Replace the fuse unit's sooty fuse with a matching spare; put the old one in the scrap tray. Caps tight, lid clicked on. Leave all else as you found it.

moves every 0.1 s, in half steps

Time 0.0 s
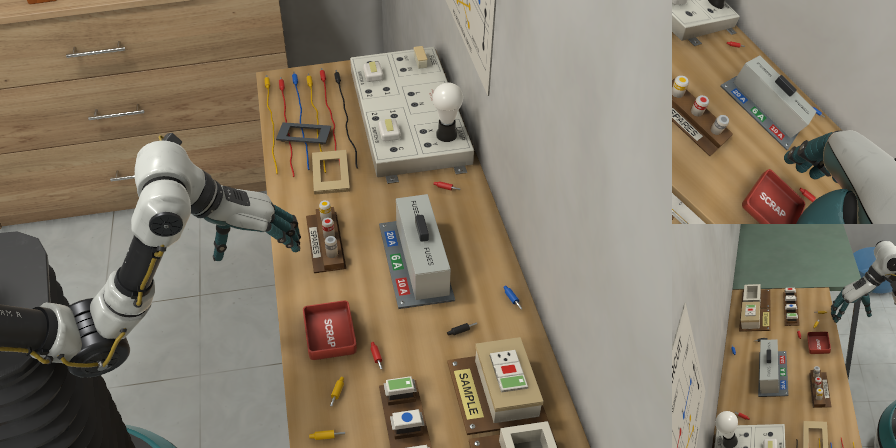C545 R452729468500600500596500528096t515488623i521606624m504606625r487607622l472604602e388745439

R497498501
hold
Re493494497
R497496503e486490497
Re484488496
hold
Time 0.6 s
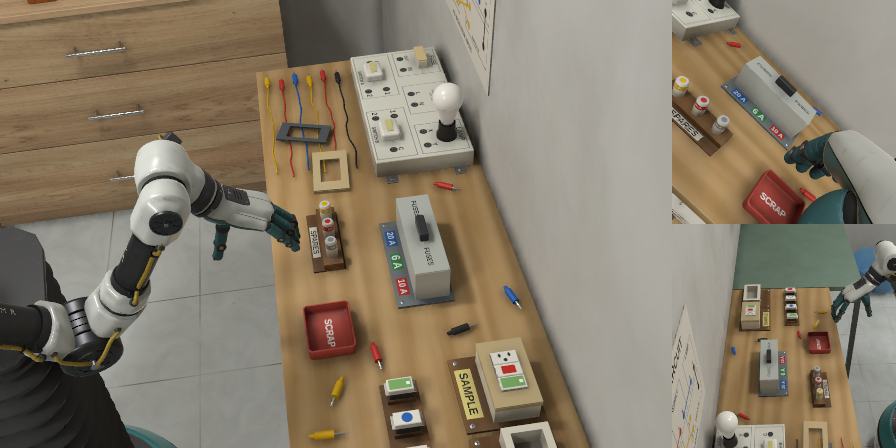C545 R452729468500600500596500528096t515488623i521606624m504606625r487607622l472604602e386744438

hold
hold
hold
hold
hold
R497492501
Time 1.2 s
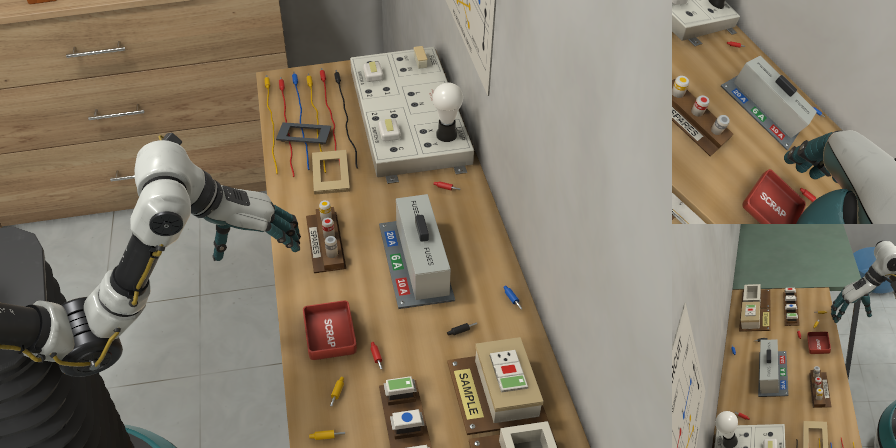C545 R452729468500600500596500528096t515488623i521606624m504606625r487607622l472604602e386744438

R497482501e498486499
R497466501e496470500
R495450502499500497500e494454500
R495444502e497448501
R497444503e501446498
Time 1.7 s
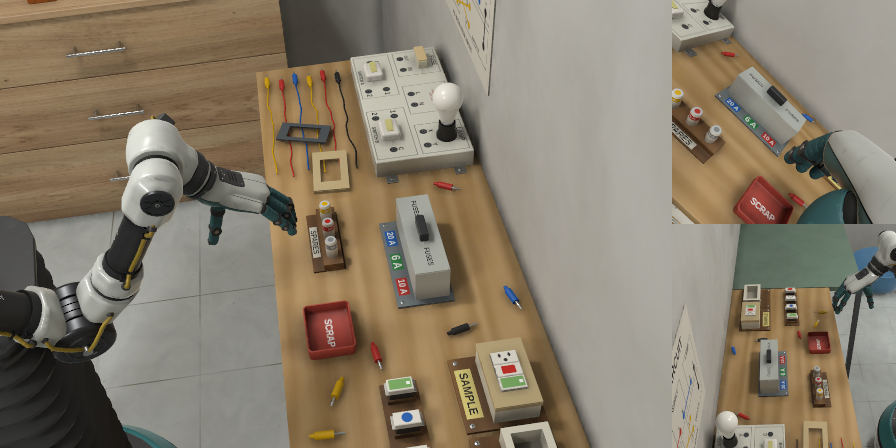C545 R452720468501600499596499528096t515488623i521606624m504606625r487607622l472604602e386735438

R499450502e500450496
R497458501e495454496
R497454501e494454498
R497448503e496452499
R497444503e498450499
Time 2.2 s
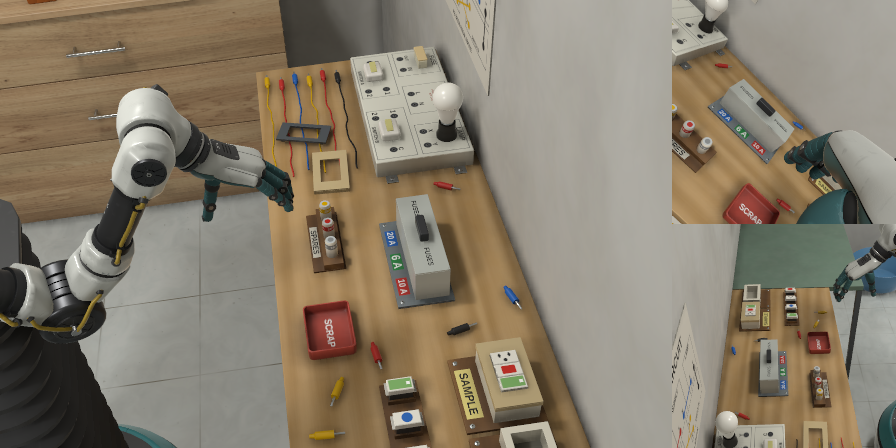C545 R452708468501600499596499528096t515488623i521606624m504606625r487607622l472604602e386722438

R495446502501500498500e498452499
R496450500e496456499
R496454500e494458498
R497464501e491462497
R497480501
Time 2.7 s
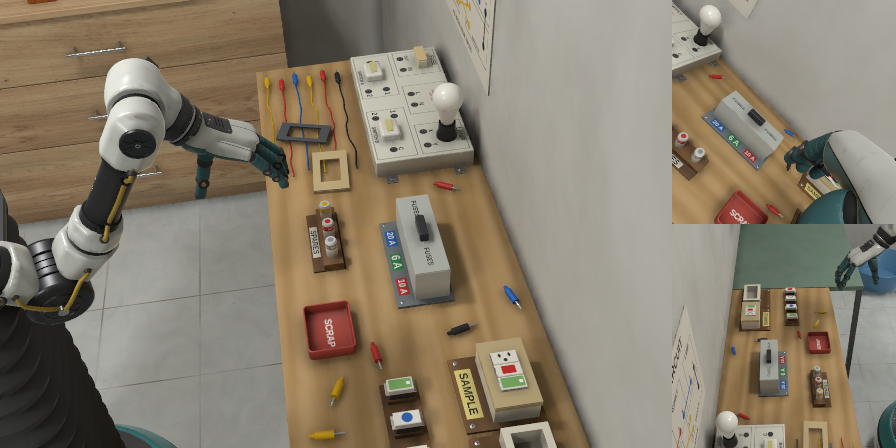C545 R452696468502600499596498528096t515488623i521606624m504606625r487607622l472604602e385710437

hold
hold
hold
hold
hold
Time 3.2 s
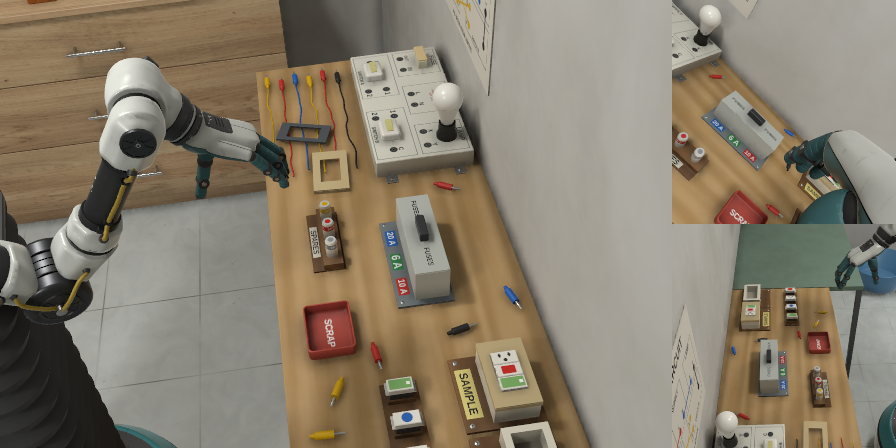C545 R452696468502600499596499528096t515488623i521606624m504606625r487607622l472604602e384710437

B501500502
B506501510
B514501524
B523502538
B531504550
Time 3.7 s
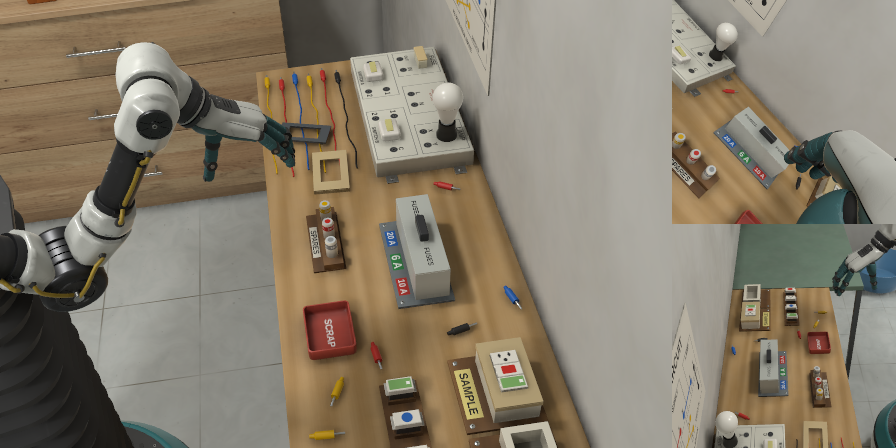C545 R455695480502600500593498535096t515488623i521606624m504606625r487607622l472604602e390710443

B537505560
B541506568
B544506574
B545506575
B545506574
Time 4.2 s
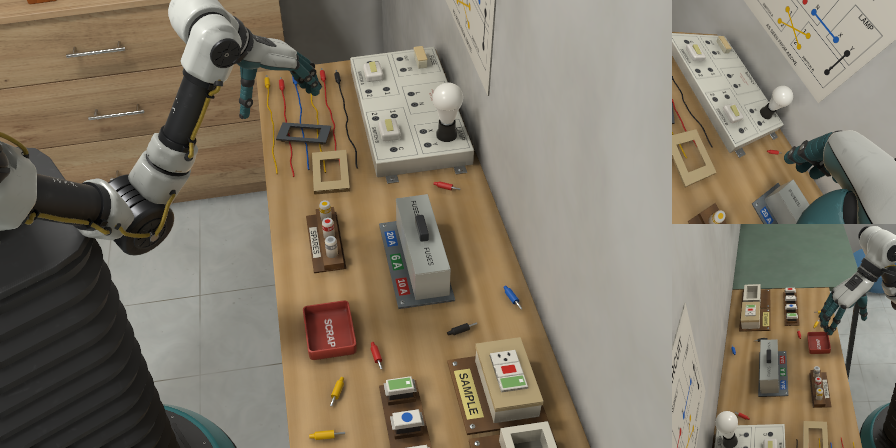C545 R463696523502600500581498558096t515488623i521606624m504606625r487607622l472604602e408710469

B542506570
B538506563
B533504553
B525503541
B516502527
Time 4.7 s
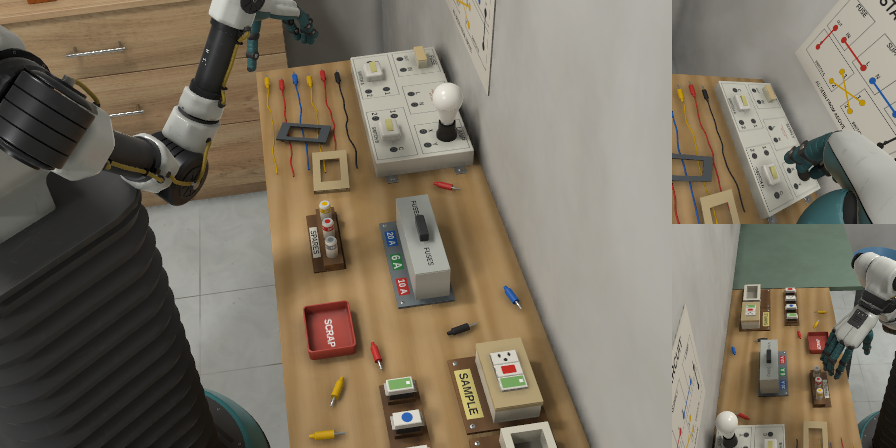C545 R461696555502600500569499572096t515488623i521606624m504606625r487607622l472604602e418710494

B508501514
hold
hold
hold
hold
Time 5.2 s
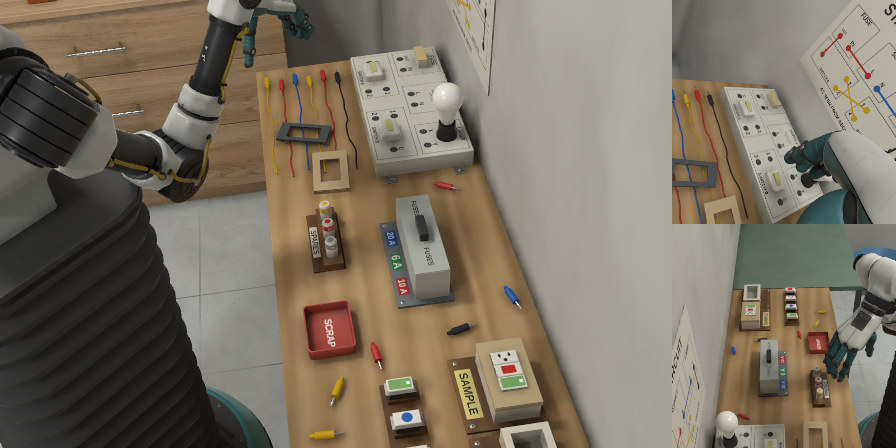C545 R460695558502600501567498574096t515488623i521606624m504606625r487607622l472604602e419710496

hold
hold
hold
hold
hold
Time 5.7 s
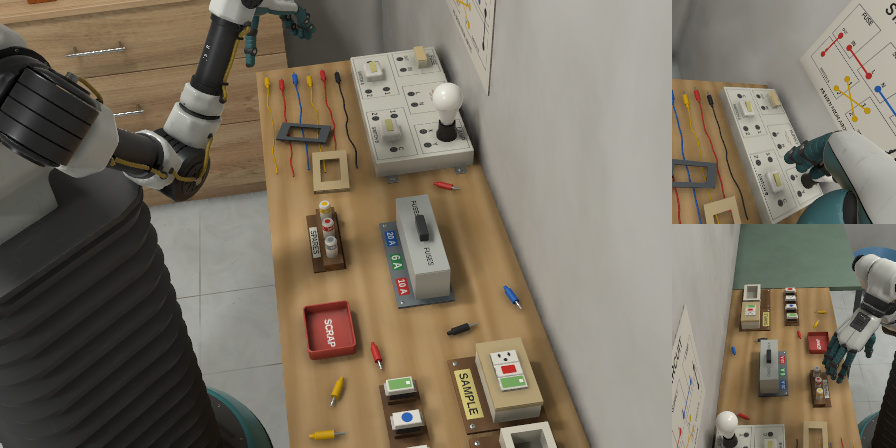C545 R460696558502600500567498574096t515488623i521606624m504606625r487607622l472604602e419710496

Ri499500500m500496500
Ri497500500m500476497r500484501l500495502
Ri496500500m501450480r500456492l502471507
Ri495500500m502446456r502439465l506443491
Rm502468458r503454448l507443463
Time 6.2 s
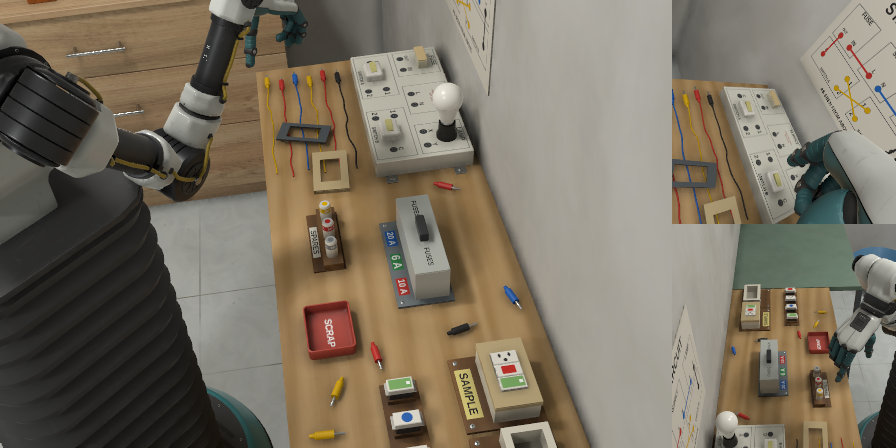C545 R460696558502600500567499574074t515488623i516605624m505548592r489548599l476556602e419710496

Rm501489475r502481459l504470455
Rl500494469
Rm500499495l500500491
Rr500501496l501500496
hold
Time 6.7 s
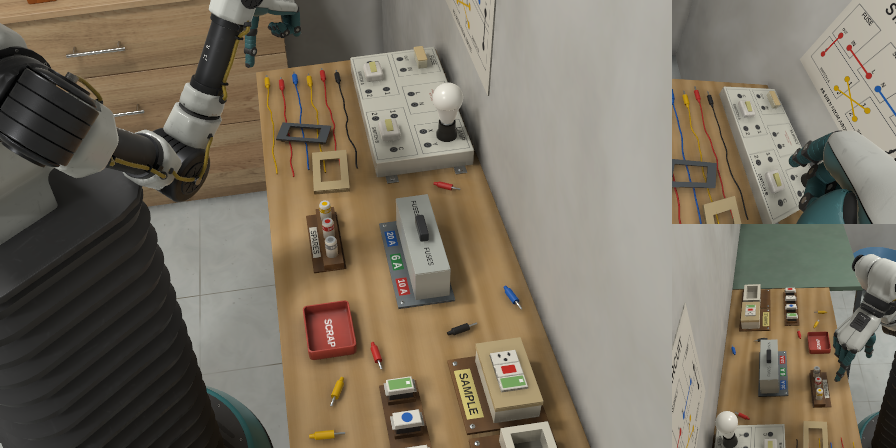C545 R460696558502600500567498574072t515488623i515605624m506544575r490540567l479539561e419710496

Rr500500498
Rl500500499
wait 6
R497498500
R502500499498500497500
R509506495495500494500
R519510492493500491500
R529514488490500487500
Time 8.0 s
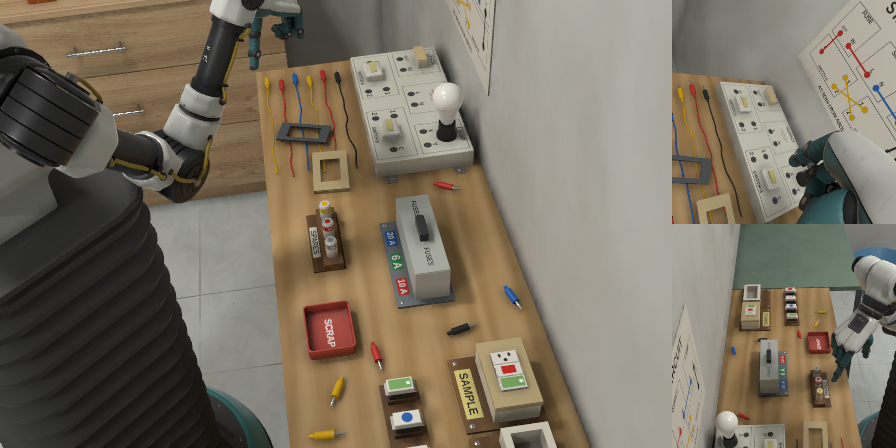C545 R463697557505600497567498574072t515488623i515605624m506544574r490540566l479539560e419710496

R538520483486500483500
R546524477483498478500
R552526472479498473500
R561528465474498470500
R566530458467496467500
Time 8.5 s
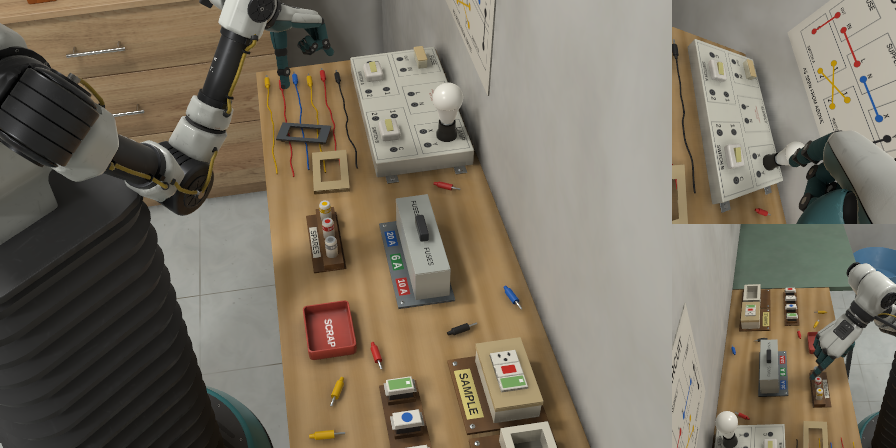C545 R477704550525595481566497575072t515488623i515605624m506544574r490540566l479539560e421713491

R575530449462496464500
R577528440455494462500
R579524433448494459500
R582518426441492457500
R580510420434490458500
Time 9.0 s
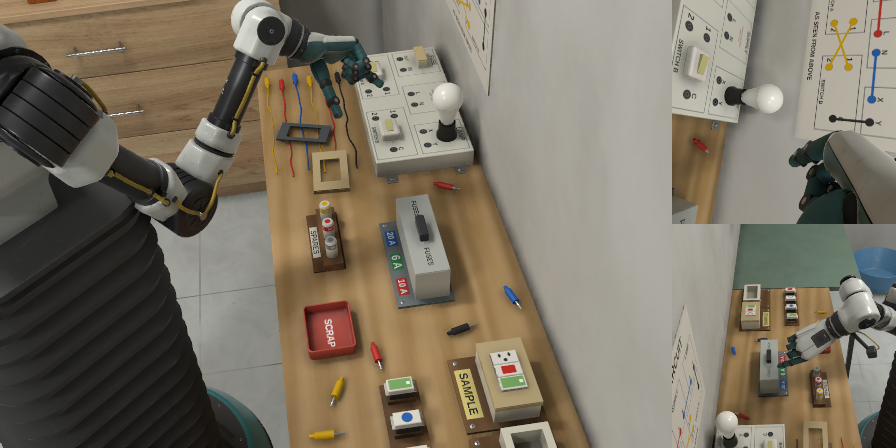C545 R499710533555566449563508578072t515488623i515605624m506544574r490540566l479539560e422718483

R577502417427490458500
R573490415420490459500
R567480417410490459500
R559470423402490460500
R552462434395492460500
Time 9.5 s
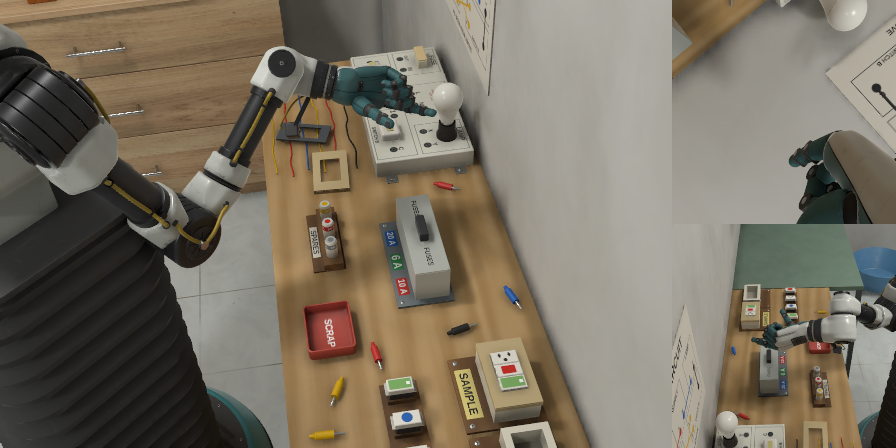C545 R519705511572494431564541565072t515488623i515605624m506544574r490540566l479539560e424722470

R542456447392492463500
R532450463385494463500
R521450481382496463500
R513452500379498462500
R505460516379500462500
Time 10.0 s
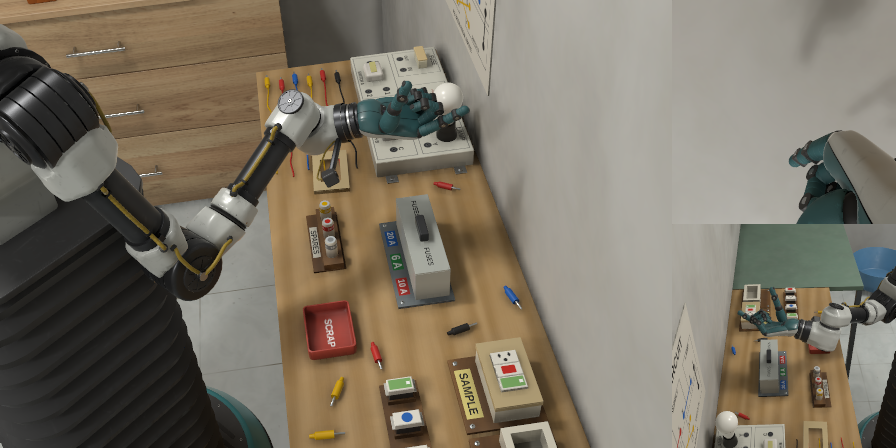C545 R527691505560422482580558513072t515488623i515605624m506544574r490540566l479539560e425725455

R496468531378502461500
R488482543380502460500
R483496549381502456500
R478508553382502453500
R475522553387502449500
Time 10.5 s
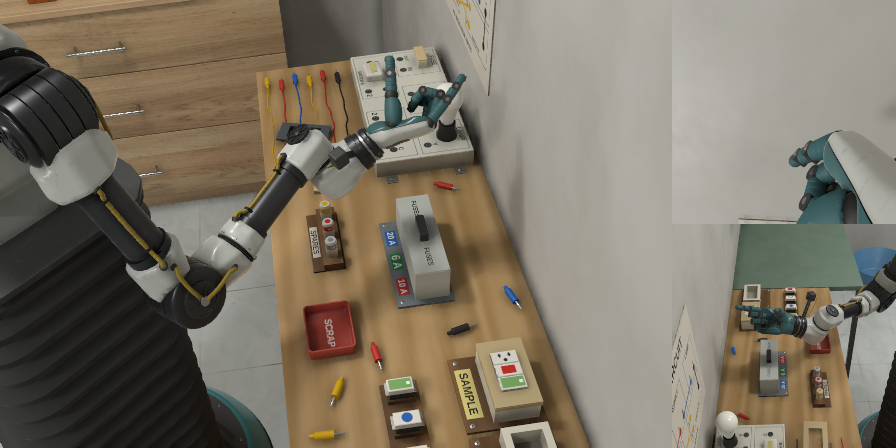C545 R523688520529434569595509469072t515488623i515605624m506544574r490540566l479539560e428724441

R473534547393500447500
R472546539397500446500
R473554531398498445500e523484449
R476560521403496444500
R479562509406492441500
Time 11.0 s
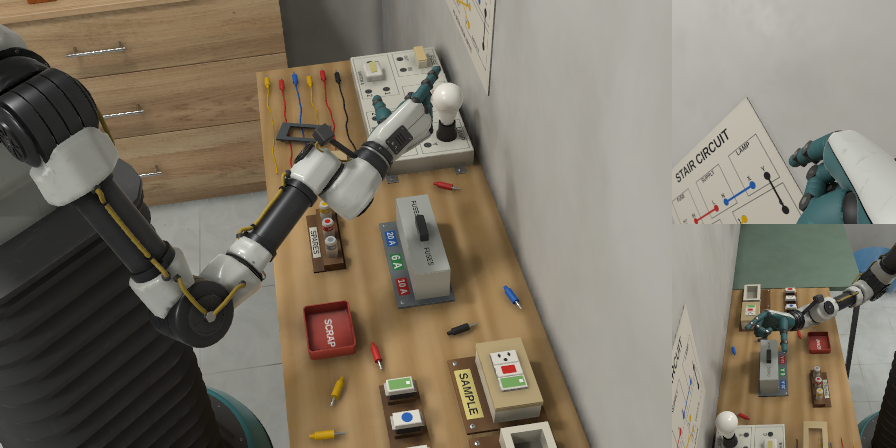C545 R516704530513507599582443494072t515488623i515605624m506544574r490540566l479539560e433721430

R482566496410490441500
R488564484416488444500
R492564473421486448500
R496562465424484448500
R499556460428482450500
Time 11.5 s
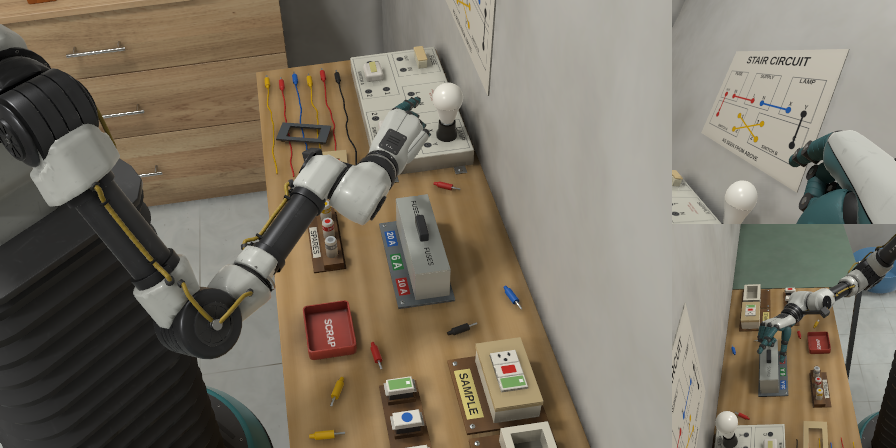C545 R515725524523566572543427553072t515488623i515605624m506544574r490540566l479539560e437716420

R503550455433482453500
R505544451437482458500
R508538448440482463500
R509532450446482466500
R510524451451482470500
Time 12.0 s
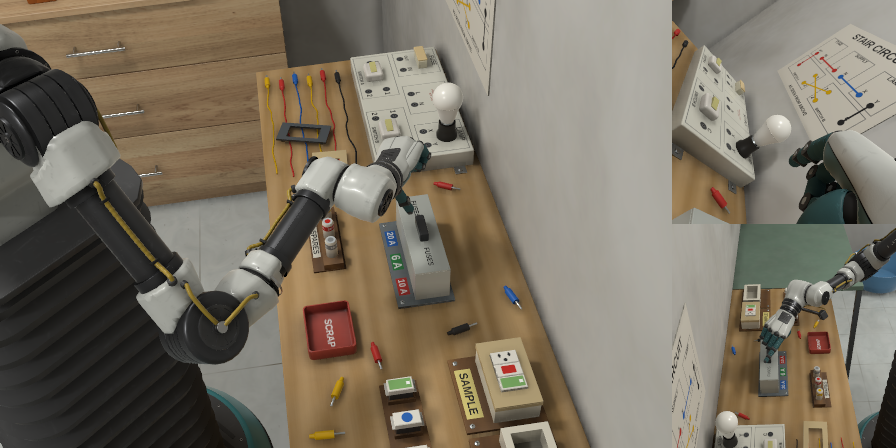C545 R517737510543583534509458590072t515488623i515605624m506544574r490540566l479539560e441712414

R508518455457484475500
R508514458462486477500
R506512462467486480500
R507506467470488485500
R507504474476490488500
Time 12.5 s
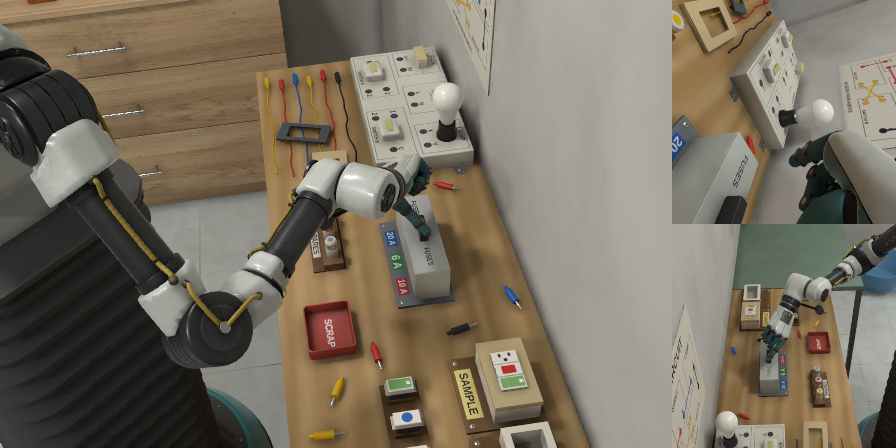C545 R520741498556581514491490599072t515488623i515605624m506544574r490540566l479539560e443708410

R505502481483494491500
R503500488488496494500
R498498494493498498500
hold
R498498501499500498500
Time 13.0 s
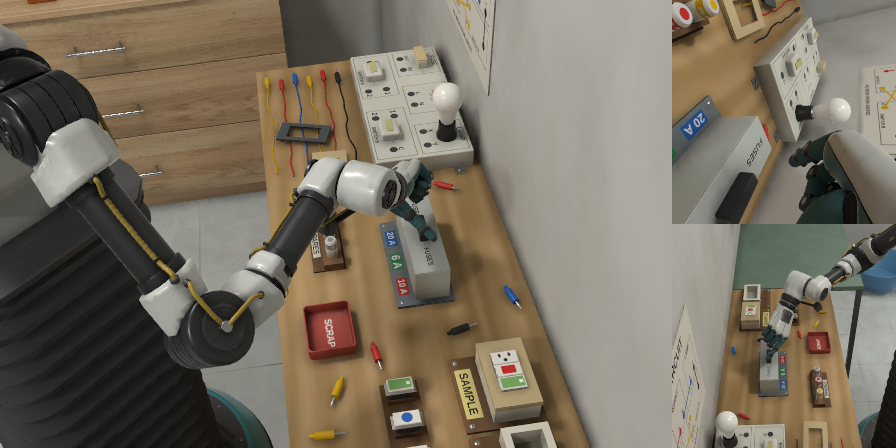C545 R521742495560580508487500599072t515488623i515605624m506544574r490540566l479539560e443707409

hold
hold
hold
hold
R497496502
hold
R497496502
R497496502
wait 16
R498504501t500510502i500489502
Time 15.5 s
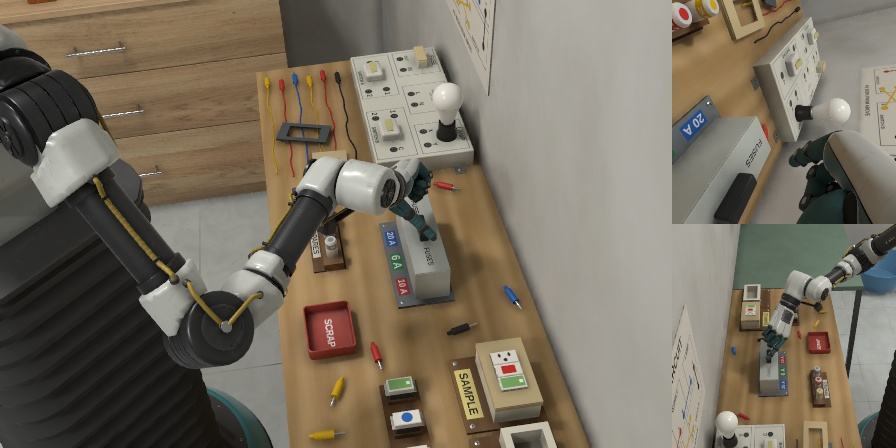C545 R521742495560579508487500599072t515488623i515605624m506544574r490540566l479539560e443708410

R498510501t500512502
R498512501t500507501
R498510501t500503500
Rt500504501i500494501m500500499r500500499
Rt500501500i500499500m501500500r500501500
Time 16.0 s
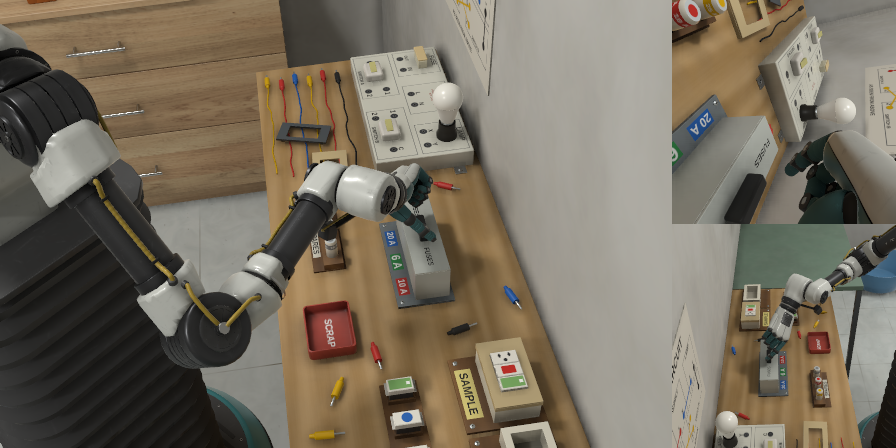C545 R521745495560579508487500599054t515499625i515593626m506544574r490540566l479539560e442709411

Rt500505501i500494501m500500499r500500499l500500499
Rt500513501i501487501m500500497r500500497l501500497
Rt500518500i501481500r500500497
R497508505t500502498i500498498m500500501r500500501l500500501
R493526511500502500500t500497498m500500503
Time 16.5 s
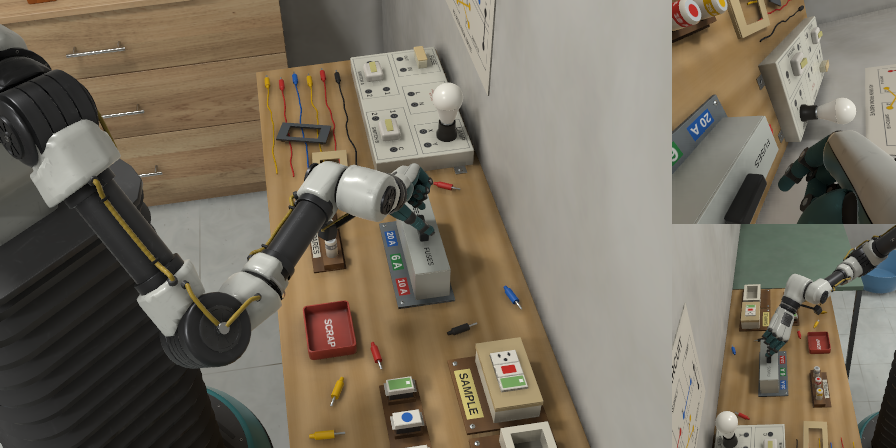C545 R521745495560579508487500599031t515514626i516577626m506544572r490540564l479539558e441710411

R491536512i499508499
R493536508500502500500
R497524502
R498510501
hold
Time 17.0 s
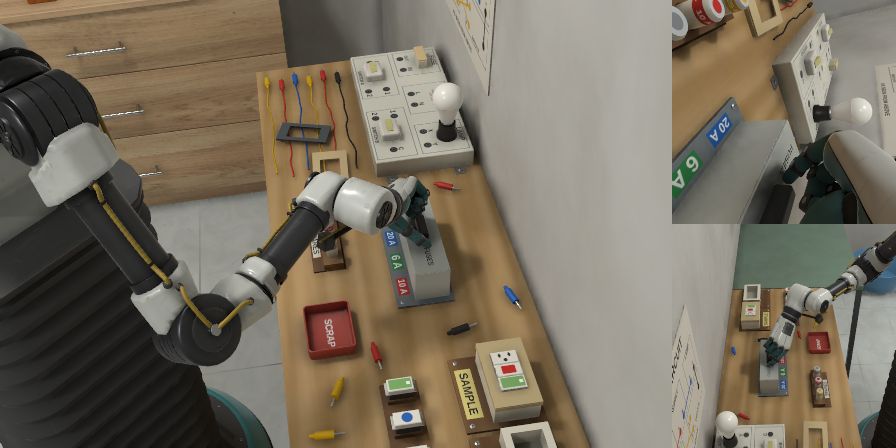C545 R520753496560580507488500599040t515509624i515585625m506544574r490540566l478539559e437714416

hold
hold
Rt500506500i500495500
hold
Ri500495500
Rt500503500i500495500
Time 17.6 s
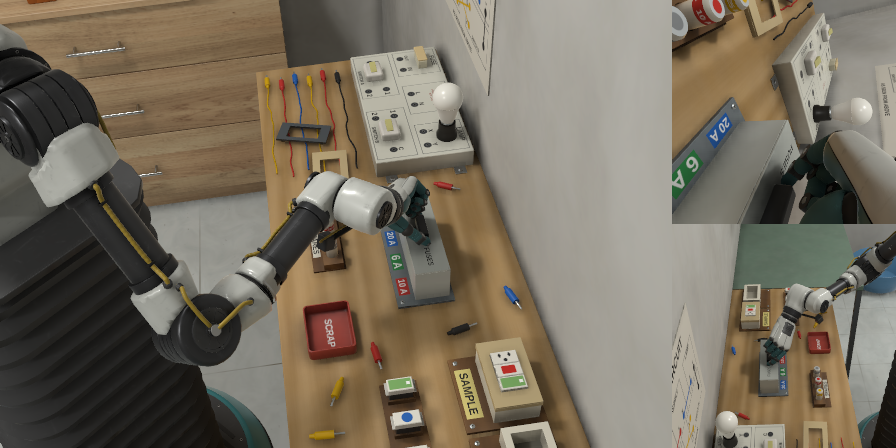C545 R520753496560580507488500599033t515514624i515579625m506544574r490540566l478539559e437714416

Rt500498500i500495500
Rt500498500i500495500
Rt500506500i501494500
Rt501522497i502480496m500500497r500501498l501501498
Rt503535491i504468490r500500497
Rt503538488i505464487m500500497r500500497l501500497
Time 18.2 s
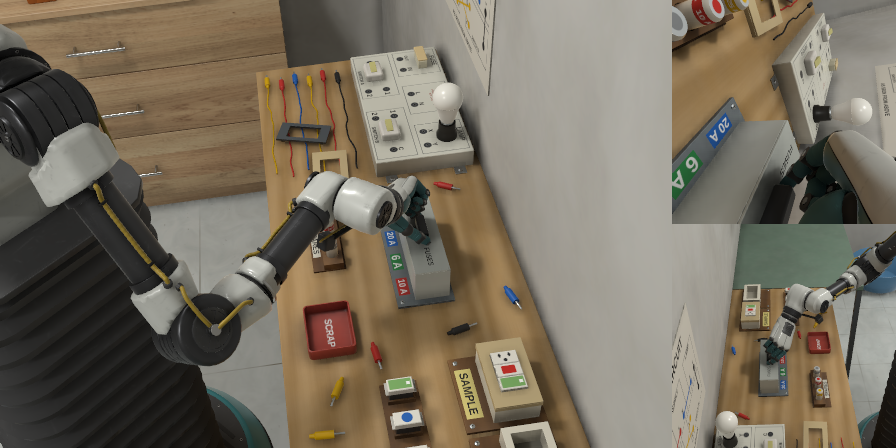C545 R520753496560580507488500599028t515516624i515575625m506544572r490541564l479540558e437714416

Rt504539488i506462486m500500497r500500497l500500498
R498496501m500500497r500500497l500500498
R498494501m500500497r500500497l500501498
R498492501m500500497r500500497l501501498
R498490501
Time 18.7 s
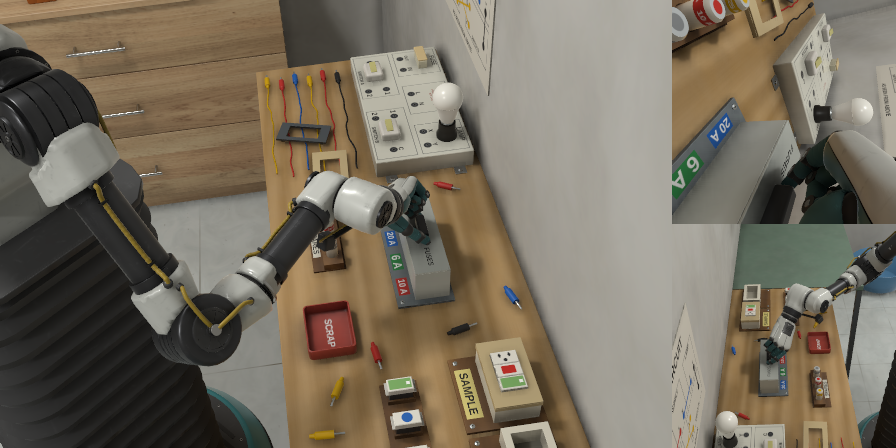C545 R520753496560580507488500599028t515517625i514575625m506544567r490540559l479541554e437714416

R498488501t504539487m500500497r500501497l500501498
R498484501
R498480501m500500497l500500498
R497480500
R496486501t503539487m500501498r499501499l500501499
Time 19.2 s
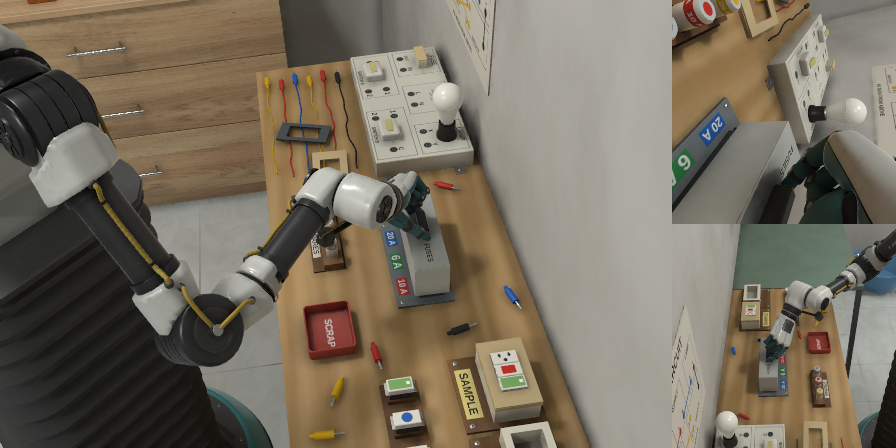C545 R520750496560579507488500599028t515517624i514575625m506544563r490541557l479541551e438713415

R497478502
R498464501
R500450500
R498442501
R511444507
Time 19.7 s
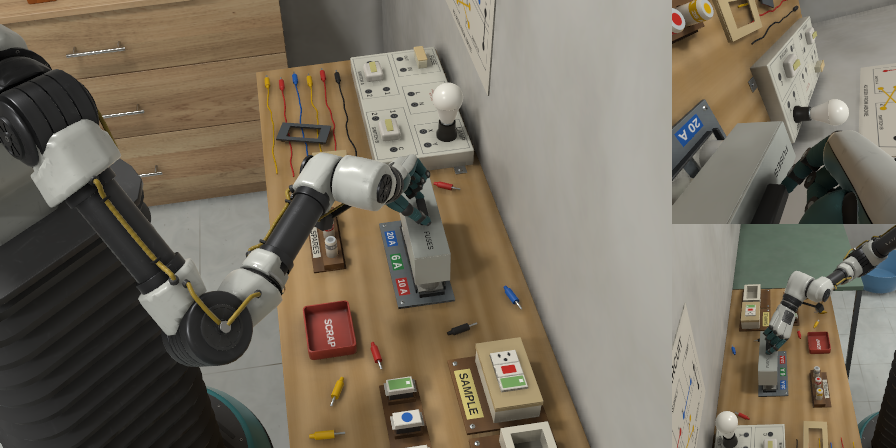C545 R520740496560580507488500599028t515517624i514575625m506545562r490542556l478542551e442709411

R534454517
R559472527
R580486537
R589498542
R590510544
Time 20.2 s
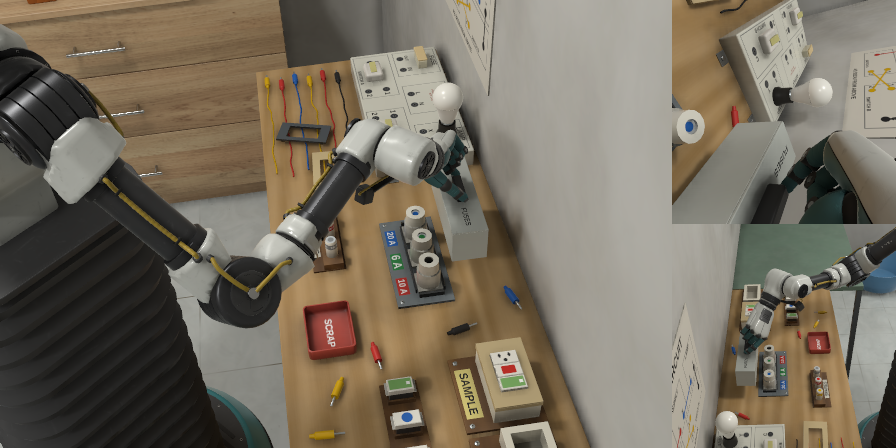C545 R539736504560580507488500599028t515517624i514575625m506545562r490542556l478542551e451709428

R571530536t502538488r500501500
R547552524
R524564512
R507562502
R499552498t501538487
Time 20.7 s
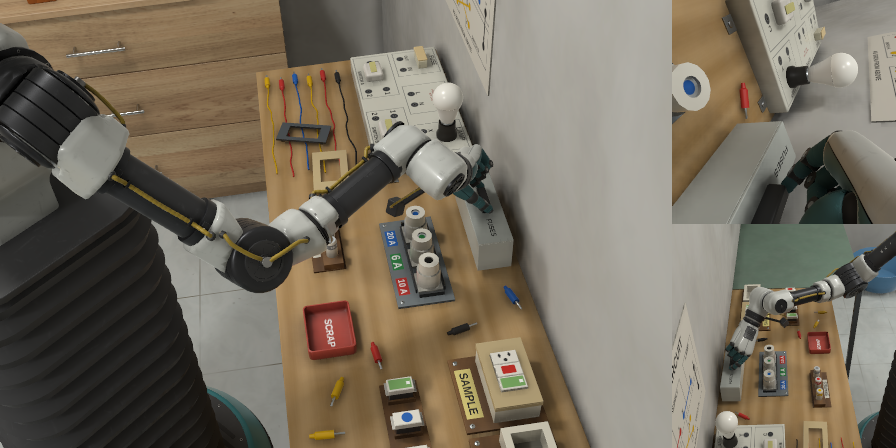C545 R548750509560580507488500599028t515517625i514575625m506545562r490543556l478542551e455709444

R494540499
R496522501
hold
hold
hold
R498498501500500500500
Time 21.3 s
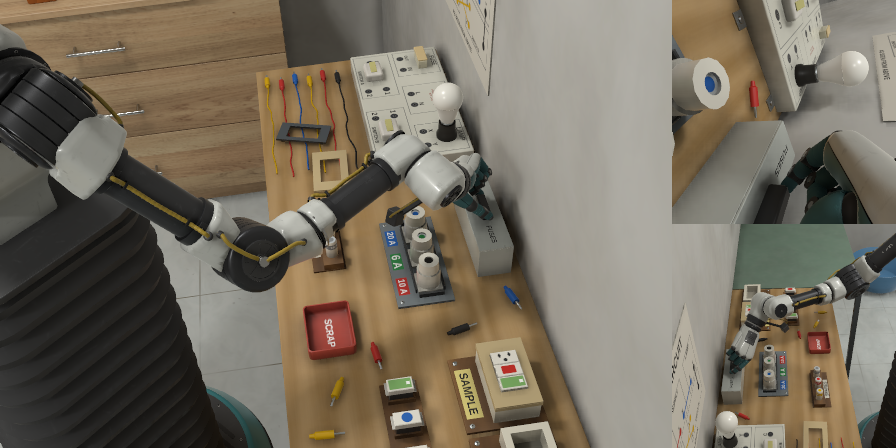C545 R548753509561579508488499599028t513517624i514575625m506545562r490543556l478542551e454710445

hold
hold
hold
R497498500
R497496500500500500500
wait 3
R497496500500500500500
hold
hold
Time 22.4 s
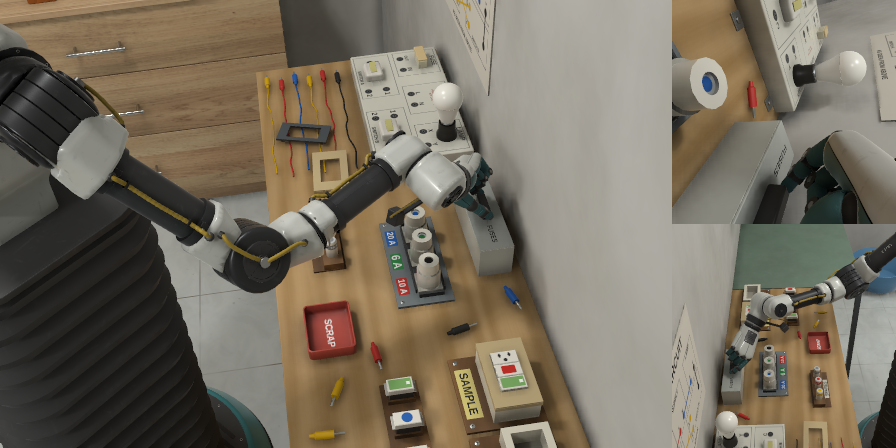C545 R549753509561579508488498599028t513517624i514575625m506545562r490543556l478542551e454710445

hold
Rt503535490i506465488
Rt502516497i503483497
Rt500499500i500501500
Rt500498500i500502500
Rt500496500i500504500
Rt500492500i500509500m500499504r500498502l500499501
Rt501494500i501508500m500498507r500498506l501498505
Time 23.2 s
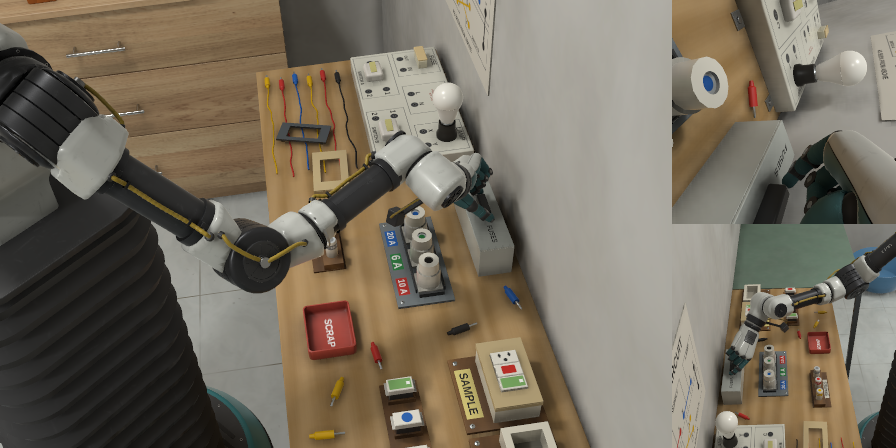C545 R549753509561579508488499599039t513509624i514583625m506544565r490541557l478542552e454710445

Rt501498500i501503500m500499509r500500505l500499503
Rt501501500i501499500r500500503l501499505
R496488501498500501500t501502500m500501504r500500502
R494480499m500500503r500500502l501499503
R492466496500504503500r500500502l500499502
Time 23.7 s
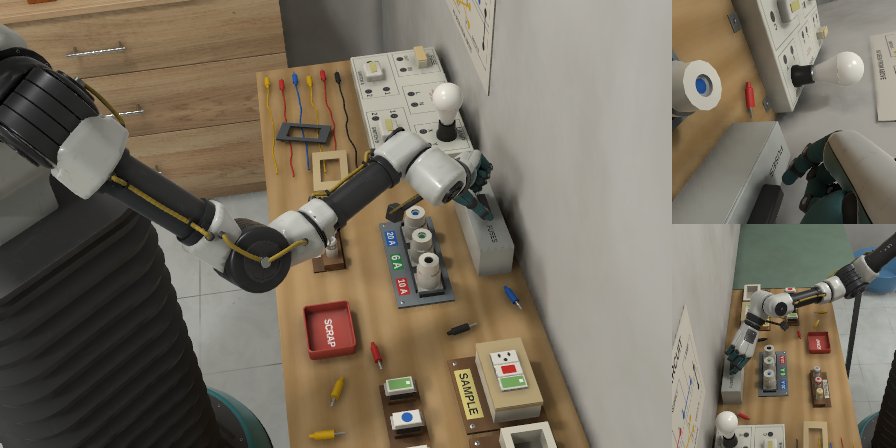C545 R548751509560580507489499599039t515510624i515584625m506543574r490541563l479540558e454710445

R489458493504512505500m500500501r500500502
R484460482513530513500r500500502l500500501
R472472471524550522500
R464484464531562527500r500499501
R462490461532568528500
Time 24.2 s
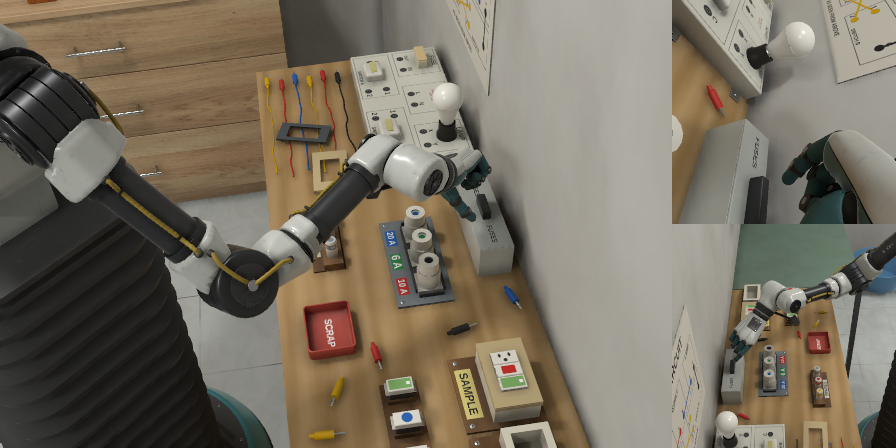C545 R542744502548588502527483595039t515510624i515584625m506543574r490540566l478539559e450712435

R464494460531570529500
R463496463528572529500
R462496461525576529500
R460496458522584531500
R457496455519588531500
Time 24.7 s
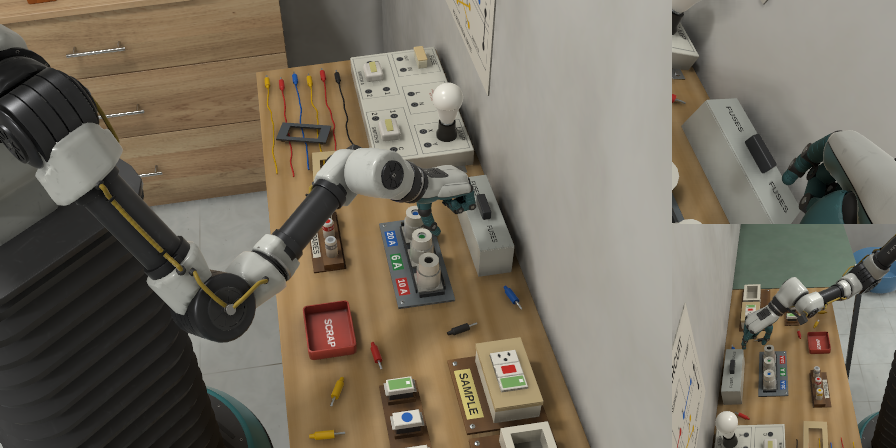C545 R532744491523597499584481550039t515510624i515584625m506543574r490540566l478539559e441716428

R457500455515588529500
R462504458509584528500
R469518466507570525500
R475530474505554519500
R482538484503534513500
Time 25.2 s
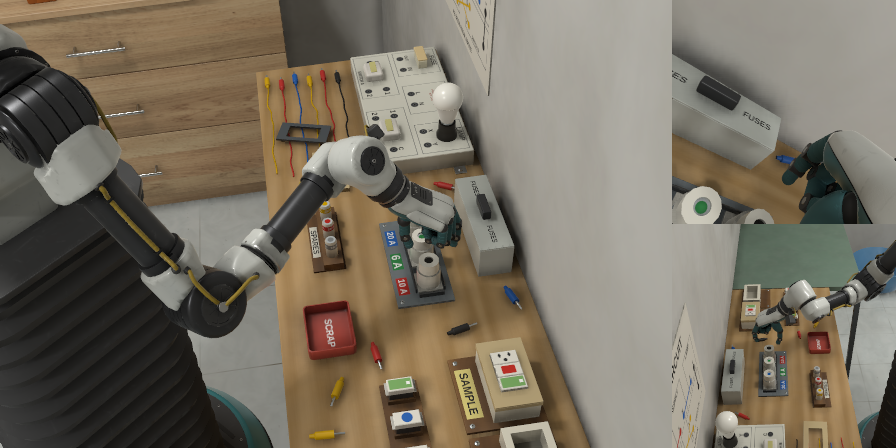C545 R523749482502600500600498491039t515510624i515584625m506543574r490540566l478539559e437720433

R492530493501516507500
R496518498
hold
hold
hold
R498500501500526500500t500505500i500495500
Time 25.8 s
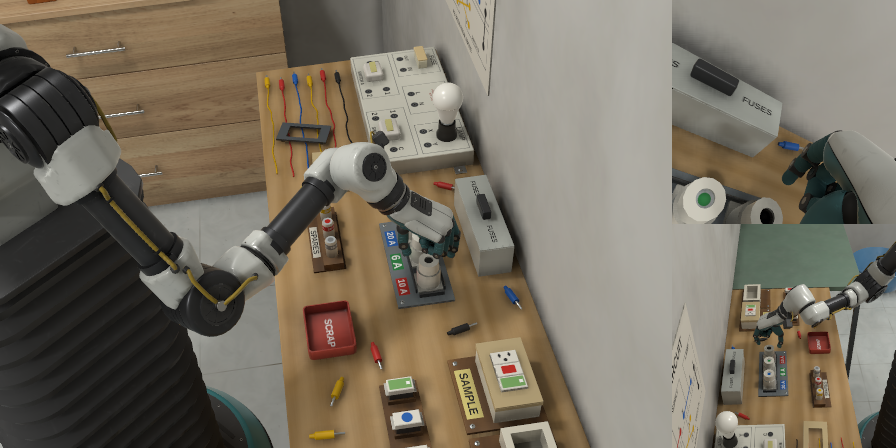C545 R523753481500600500599500487039t515510624i515584625m506543574r490540566l478539559e436720435

R498504501500556500500
R497508502500584500500i500495500
R498512501497598500500t500504500i500496500
R500514503497606500500t500502500
R500516503500606500500t501512498i501488498m500500498r500501498l501500499
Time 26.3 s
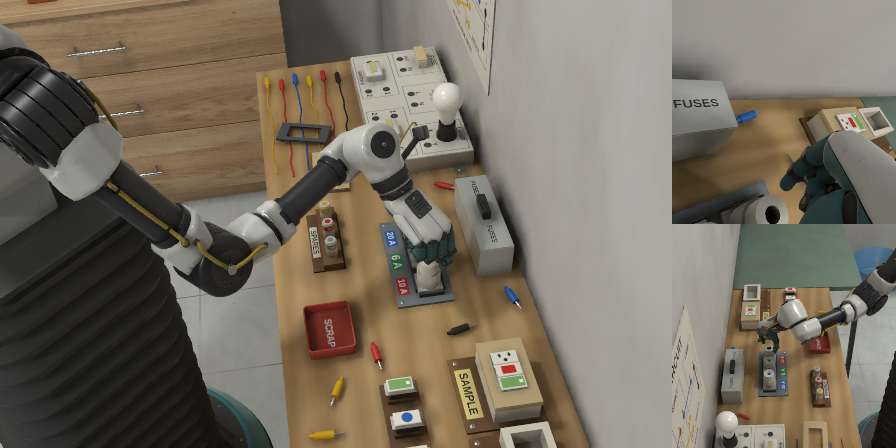C545 R523756481500600500566500425029t515516624i515576625m506543574r490540566l478539559e439719456

R498516501500604500500t500504500i500495500m499500500r500501500l501500500
R497514500498598501500t500499500i500502500m500500501r500500501
R496508501498580501500i500506501m500500501l500500501
R497502500500558500500
R496498498500530500500
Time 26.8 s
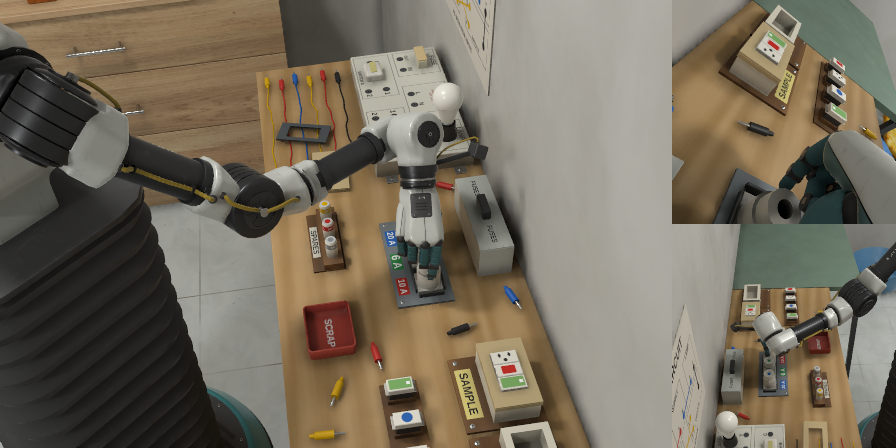C545 R523760482500600500495500400026t515518624i515576625m506543574r490540566l479539560e451707472

R496496498
hold
hold
Rt500505501i500495500
hold
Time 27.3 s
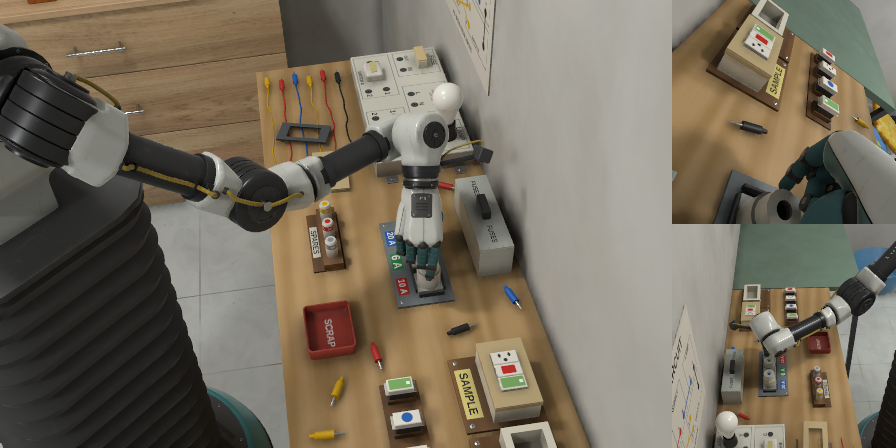C545 R523760481500600500491500400025t515519624i515575626m506543574r490540566l479539560e452706473

Rt500505500i500495500
Rt500505500i500495500
Rt500505500i500495500
Rt500500499i500499500
Rt501514496i501485496m500500499r500500499l500500499
Rt503528490i504471489m500500497r500500497l500500497
Rt504538484i506462483m500500497l501500497
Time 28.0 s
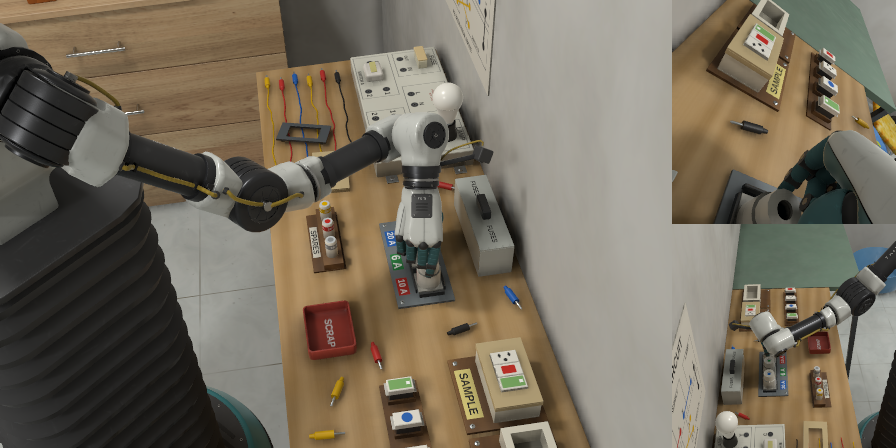C545 R523760481500600500491500400015t515526624i515568625m506543572r490540564l479539558e452706473

Rm500500497r500500497
R497496500499496498500m500500497r500500497l501501498
R497494500499488498500m500500497l500500498
R497494500500476500500m500500497r500500497l500500498
R499496498500468500500m500500497l500500498
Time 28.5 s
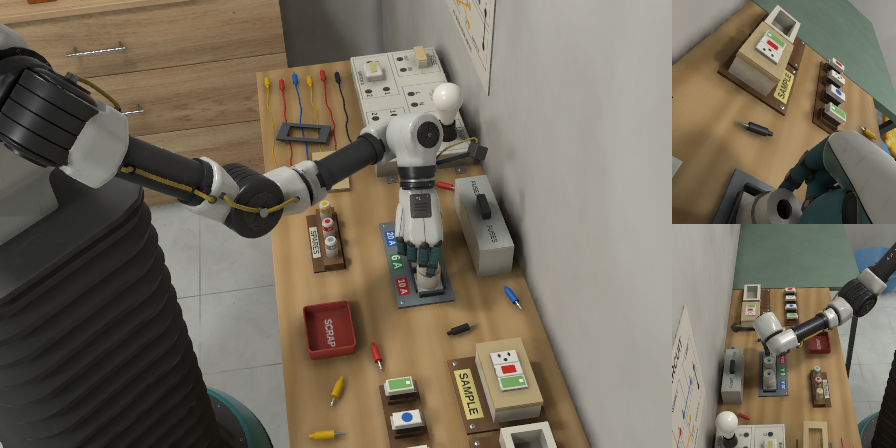C545 R522760481500600500499500400015t517527624i515568625m506543568r490540561l479540555e450708471

R500496500500454500500m500500497r500501497l500501498
R500494500502436499500
R500494500502416499500t498536485i507463483m500501498r500501498l500501498
R502494499502400499500
R502494499499392498500
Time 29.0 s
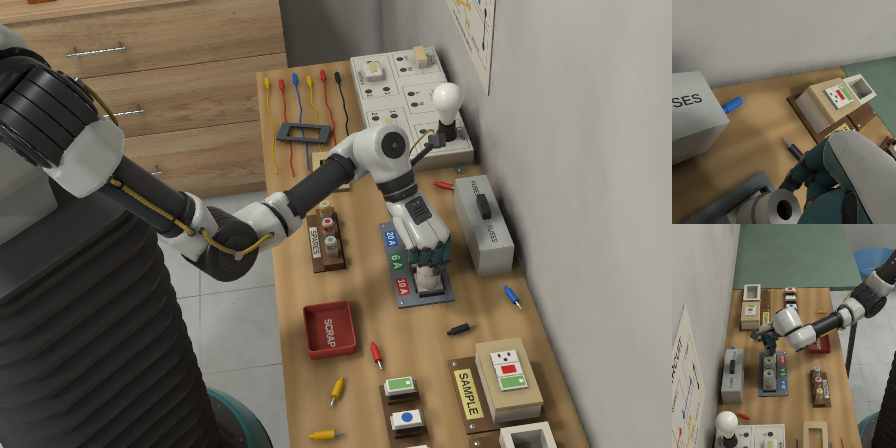C545 R522760481499600500557501418015t517526624i515568625m506544564r490541557l478541552e440718459

R500496500499388498500m500501499r499501499l500501499
R499496498502388499500
R499496498502388499500
R499496498502386499500r500502499
R499496498502388499500
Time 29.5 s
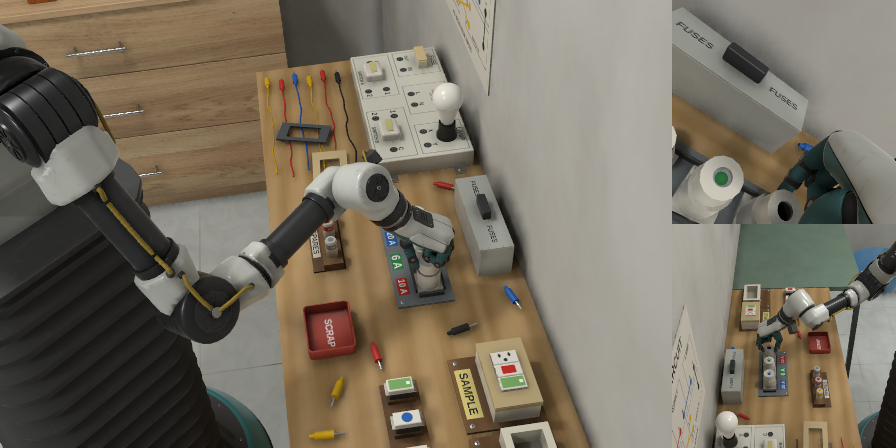C545 R522760482500600500599500513016t514526624i515568625m506545563r490543556l478542551e435720431

R499496498502390499500
R499496498500398500500
R500496500501404502500
R500496500501412502500
R502496499501416502500
